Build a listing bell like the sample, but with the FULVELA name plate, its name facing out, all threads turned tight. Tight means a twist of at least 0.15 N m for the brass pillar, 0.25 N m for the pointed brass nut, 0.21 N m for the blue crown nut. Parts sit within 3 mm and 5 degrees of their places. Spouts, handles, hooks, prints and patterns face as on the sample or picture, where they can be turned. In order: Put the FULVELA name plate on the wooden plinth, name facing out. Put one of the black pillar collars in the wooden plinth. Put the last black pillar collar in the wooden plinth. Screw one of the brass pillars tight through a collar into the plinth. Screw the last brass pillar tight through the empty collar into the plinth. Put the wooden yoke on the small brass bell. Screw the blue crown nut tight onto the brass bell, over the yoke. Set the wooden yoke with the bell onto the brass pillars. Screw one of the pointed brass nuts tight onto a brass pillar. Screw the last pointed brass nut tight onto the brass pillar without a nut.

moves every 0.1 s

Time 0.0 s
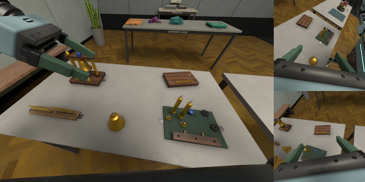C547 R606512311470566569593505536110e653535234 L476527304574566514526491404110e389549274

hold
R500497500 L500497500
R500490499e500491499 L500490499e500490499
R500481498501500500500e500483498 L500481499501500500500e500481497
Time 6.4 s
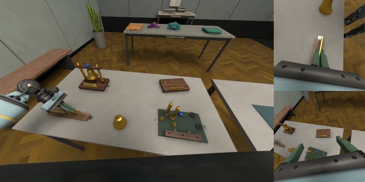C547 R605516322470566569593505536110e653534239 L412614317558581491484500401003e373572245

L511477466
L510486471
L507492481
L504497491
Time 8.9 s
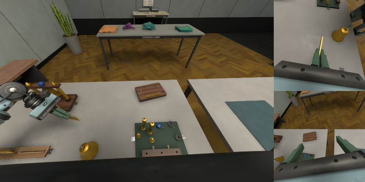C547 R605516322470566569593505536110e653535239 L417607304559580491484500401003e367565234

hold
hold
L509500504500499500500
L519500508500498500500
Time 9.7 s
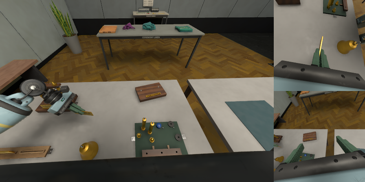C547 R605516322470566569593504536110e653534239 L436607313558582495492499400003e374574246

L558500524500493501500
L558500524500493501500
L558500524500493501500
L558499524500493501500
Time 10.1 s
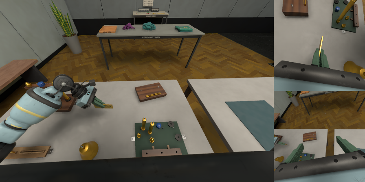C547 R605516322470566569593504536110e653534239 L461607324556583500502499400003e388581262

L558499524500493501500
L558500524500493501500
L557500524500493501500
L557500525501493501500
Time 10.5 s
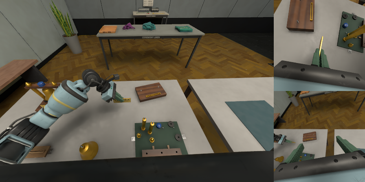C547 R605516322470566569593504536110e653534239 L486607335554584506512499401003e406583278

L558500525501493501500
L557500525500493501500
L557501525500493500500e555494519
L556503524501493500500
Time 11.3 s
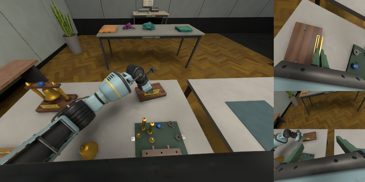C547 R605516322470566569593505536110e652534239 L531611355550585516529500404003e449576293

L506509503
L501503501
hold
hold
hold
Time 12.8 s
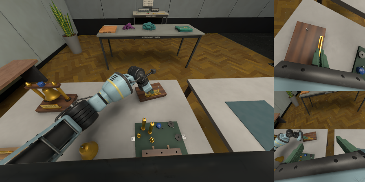C547 R605516322470566569593505536110e653535239 L532615358550585516530500405003e451576293

L503503501
L503502502
L503501502
L504500501
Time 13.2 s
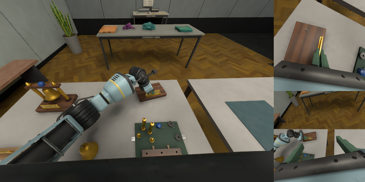C547 R605516322470566569593505536110e653535239 L533616359550585516530500404003e453575293

L504500502
L504500502
L503501501501499499500
L502503501501499498500
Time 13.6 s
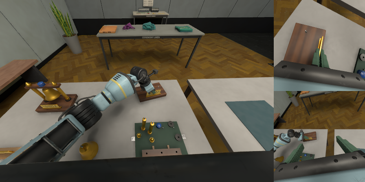C547 R605516322470566569593505536110e653535239 L535616359550585516530501405003e455575293

L500504500501500497500
L499504500501500496500
L499504500501500496500
L499504500501500497500
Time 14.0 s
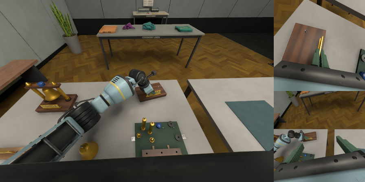C547 R605516322470566569593505536110e653535239 L535618359555582517530500405003e453578292

L499505500501500498500
L500505500
L500505500
L500506500
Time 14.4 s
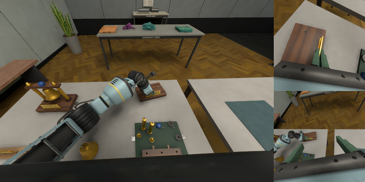C547 R605516322470566569593505536110e653535239 L535618359556581518530501405003e452579292

hold
L500500500500500500500
hold
hold
hold
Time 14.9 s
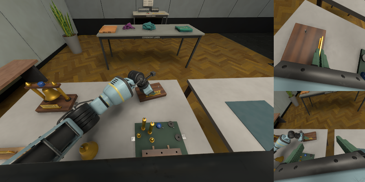C547 R605516322470566569593505536110e653535239 L534618359556581518530501405003e452579291

hold
hold
R496508502500498499460 L500501500499500500513
R491518504499496499460 L499499500
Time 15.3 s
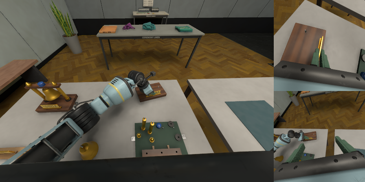C547 R604518322469566568592504538096e653536240 L534619359556581518530500405013e452579291

R484531507498493498460 L497492499
R478542509498490497465 L493481498
R473550511498488497500 L482470495501498500500
R470555512498487497500 L471463492501497500500
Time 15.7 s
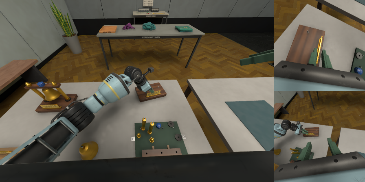C547 R594538326462569561585502552053e651546244 L529609357556581520532501405016e446578292

R469557511498486497500 L458465488501494499500
R470557509498486498500 L449469486501492498540
R471557504498486498500 L444474485501492497540e447510485
R472558498498486498500 L443476484502491497540e449509481
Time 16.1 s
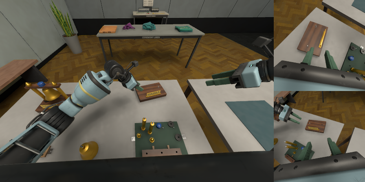C547 R581563328452573549572501569053e649558247 L507596351556578528543502410045e425580288

R474559491499486498500 L442478484502491497540
R476559485499486498500 L441478484502491497538
R478557479499486499500 L441478484501491496500
R479556475499485500500 L442477484501491496500
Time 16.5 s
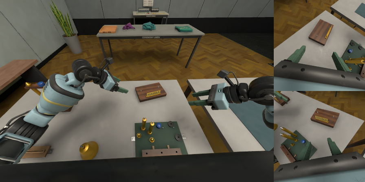C547 R570589321444574537556500583053e645571243 L482586344555574539555502417090e404581277

R480556474500486500500 L442478484502491496500
R480556474500486499500 L442478484502491496500
R480553477500488500500 L442477485501491496500
R481547482500490500500 L442477485502491496500
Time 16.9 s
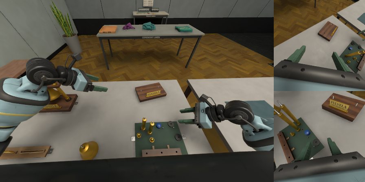C547 R562612309438574526538500592053e641581235 L456575336553569549567501425090e385577262

R485535489500493500500 L446478486502492496500
R490523495500496500500 L452480487502493497500e472485463
R495512499 L465485490501495497500
L477491494500497498500
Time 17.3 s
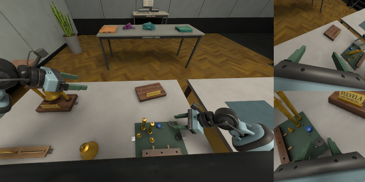C547 R558621307436574522533500594053e638586233 L438568331552565555573499432090e373571246

L489496498
L496499500500499500500
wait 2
R500500500
hold
R499501500
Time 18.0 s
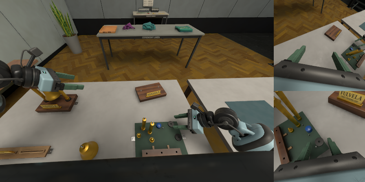C547 R558621307436574522533500594053e638586233 L436567330551565556574499433090e371570244

R495506500
R492512501499500500500
R491515502
R491514502
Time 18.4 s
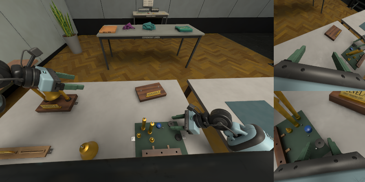C547 R556625307436574522533501594053e636590234 L436567330551565556574499433090e371570244

R494509502
hold
hold
R501500499500500500477
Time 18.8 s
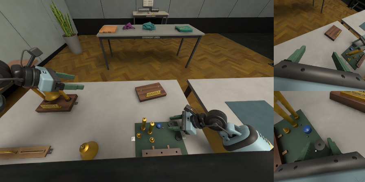C547 R553628308436574522533501594053e634591234 L436567330551565556574499433090e371570244

hold
R500500500
hold
hold
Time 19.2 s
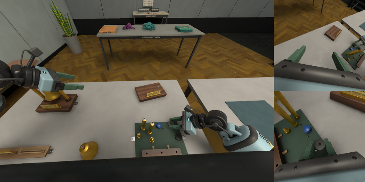C547 R554628308436574522533501594035e634591234 L436567330551565556574499433090e371570244

hold
R500492500
R500483502
R501475512500501500500
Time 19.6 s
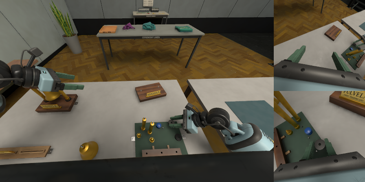C547 R554623309436574522534501594035e635590235 L436567330551565556574499433090e371570244

R501472525
R501476541500502500500
R502483552500503500500
R502489557500503500500
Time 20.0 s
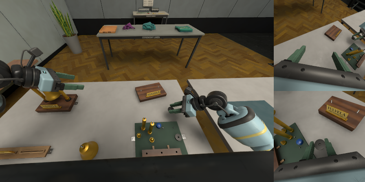C547 R554614328437574524537501593035e631591250 L436567330551565556574499433090e371570244

R502493557500503500500e476505543
R502494557501503500500e474502541
R502495558501503500500e474497541
R502496559501503500500e473493542
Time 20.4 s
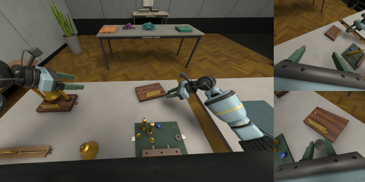C547 R554612353438574526540501592035e619591269 L436567330551565556574499433090e371570244

R501499557500503500500
R499502553501503500500
R496505546501503499500
R494509531
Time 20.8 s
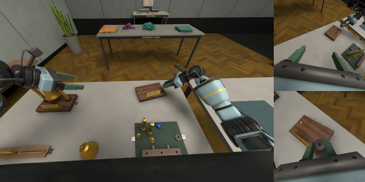C547 R552612375439574528543501590035e607586285 L436567330551565556574499433090e371570244

R494510516
R496508506
R499503502
hold
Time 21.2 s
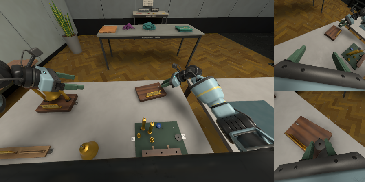C547 R551615377440574529544500590035e603585288 L436567330551565556574499433090e371570244

hold
hold
hold
R494502503
R487503506
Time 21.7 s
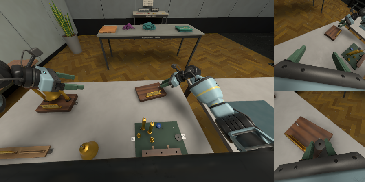C547 R549616378439574529543500590035e602585288 L436567330551565556574499433090e371570244

R484504508
R487505507500501500500
R491506505
R496507502
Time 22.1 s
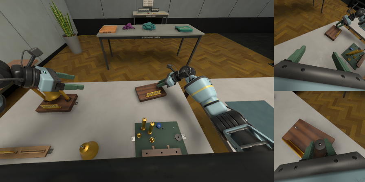C547 R544618381440574529544500590035e598585291 L436567330551565556574499433090e371570244

R499508500
R500509500
R500510500
R500509500
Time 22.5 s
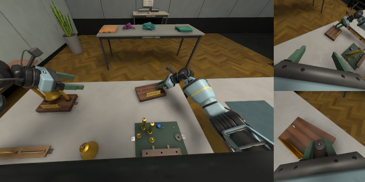C547 R544622380440574529544500590035e597586290 L436567330551565556574499433090e371570244

R500506500
hold
hold
R500501500500500500512
hold
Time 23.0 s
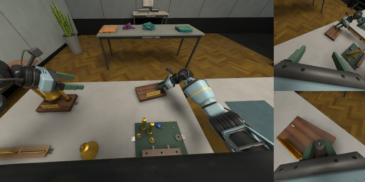C547 R544623380440574529544500590036e596587290 L436567330551565556574499433090e371570244

hold
hold
R501495499
R505487498
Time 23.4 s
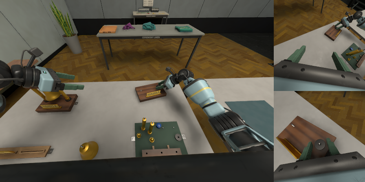C547 R544622380440574529544500590047e597587290 L436567330551565556574499433090e371570244

R510479490500499500500
R514472477500498500500e522503486
R516476462500496500500
R516487448500494500500
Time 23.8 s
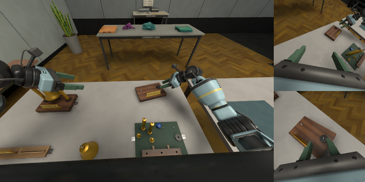C547 R550612371439574528541500591047e606587284 L436567330551565556574499433090e371570244

R514497439499493499506
R512503436499492499500
R510506436499492500500e532506454
R510507436499492500500e530502452
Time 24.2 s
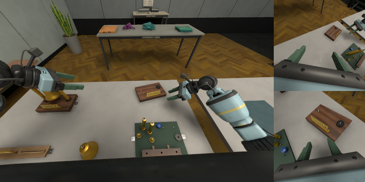C547 R556612344437575521532500595053e622591266 L436567330551565556574499433090e371570244

R511507435499491500500e531495452
R511506436499491500500e531489451
R510507436499492500500e529484450
R510506438500492501500
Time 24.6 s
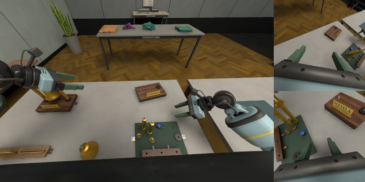C547 R561614317435575513520500598053e636586245 L436567330551565556574499433090e371570244

R509507441500492501500e526469454
R506509446499493500500e520471460
R503511454499494500500e508486464
R499513470e500500474
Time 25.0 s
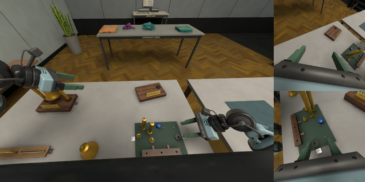C547 R564618293434575506510501599053e644576227 L436567330551565556574499433090e371570244

R497511485500498500500
R498506495
R500502499
hold
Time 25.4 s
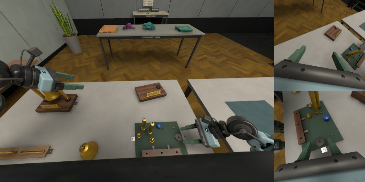C547 R564620289434575505508500600053e644577223 L436567330551565556574499433090e371570243

hold
R500500500
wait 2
R495507500500500501500
R491514500
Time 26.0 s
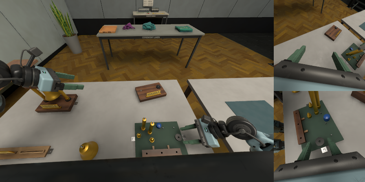C547 R563622289433574505508501600053e643578223 L436567330551565556574499433090e371570244

R490516500
R491514501501500500500
R494509500
R498503500
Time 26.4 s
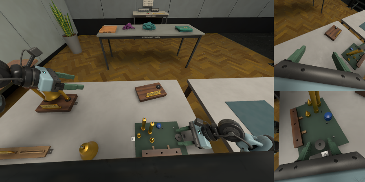C547 R559627289433574506508500600053e641582223 L436567330551565556574499433090e371570244

hold
R500500500500500500477
hold
hold
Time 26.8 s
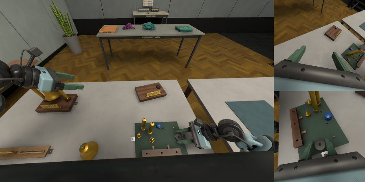C547 R559627289433574506508500600036e641582223 L436567330551565556574499433090e371570244

hold
hold
hold
R500492500
R500482502
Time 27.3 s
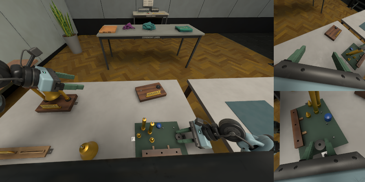C547 R559625289433574506508500600035e641582224 L436567330551565556574499433090e371570244

R496471509
R491463519e498503527
R487464529500499500500e483523536
R484468536e474530545
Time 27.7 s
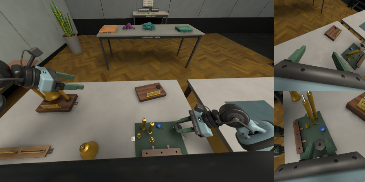C547 R555611299433574505508500600035e639585234 L436567330551565556574499433090e371570244

R481471541500499500500e474521554
R480472545500499500500e475510559
R479475548e472505560
R477479551500499500500e468501558
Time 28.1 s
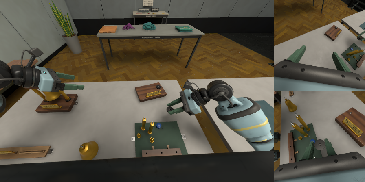C547 R545600319433574503506501600035e627591259 L436567330551565556574499433090e371570244

R476485553e465498554
R476493555501499500500
R476504554
R476512554501499500500
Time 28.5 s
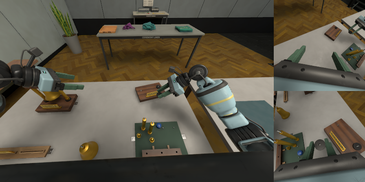C547 R534599342433575502504501600035e610589280 L436567330551565556574499433090e371570244

R477519553
R477522551501500500500
R477524546501500500500
R477526540501500500500
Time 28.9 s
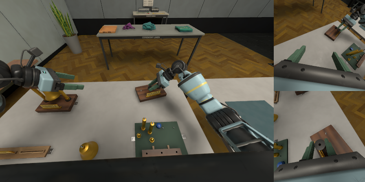C547 R523608362434575500502501600035e593584293 L436567330551565556574499433090e371570244

R480524529
R485519516
R492512507
hold
